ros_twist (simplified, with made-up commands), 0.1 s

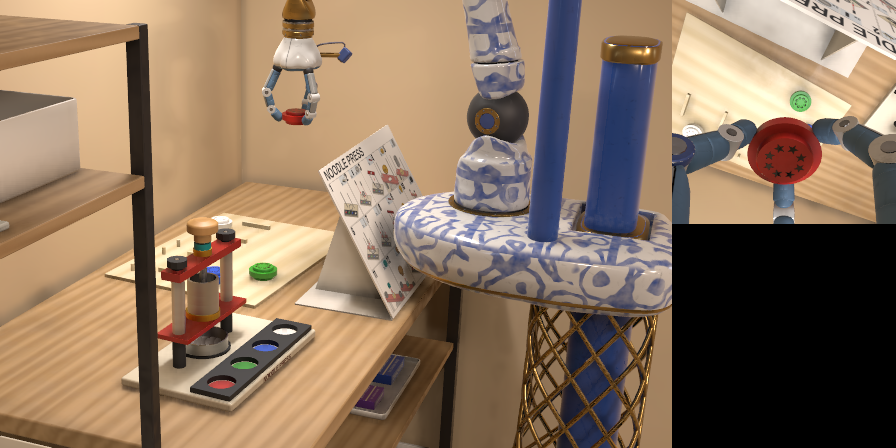R 439 43 329, 0 -1 -100, 10 99 -1, 50, tips 0 -32 146, 28 16 146, -30 17 146. Base. Camera -263 1782 725, 32 -90 -31, -94 -34 3

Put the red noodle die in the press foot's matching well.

twist: {linear: {x: -0.056, y: 0.226, z: -0.002}, angular: {x: 0.03, y: -0.02, z: -0.02}}
gripper: {position: 0.035}
thumb: {thumb_x: 0.000, thumb_y: 0.000, thumb_z: 0.000}
index: {index_x: 0.000, index_y: 0.000, index_z: 0.000}
middle: {middle_x: 0.000, middle_y: 0.000, middle_z: 0.000}
cmd_vel: {linear: {x: 0.000, y: 0.000}, angular: {z: 0.00}}
